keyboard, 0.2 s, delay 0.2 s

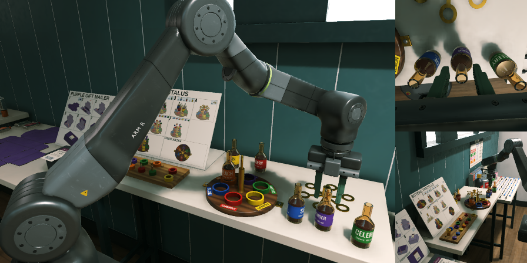R 318 396 583, 0 100 0, 87 0 -49, 38. Base. Camera 494, -1 35 94, 100 2 0

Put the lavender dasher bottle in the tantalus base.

> x38
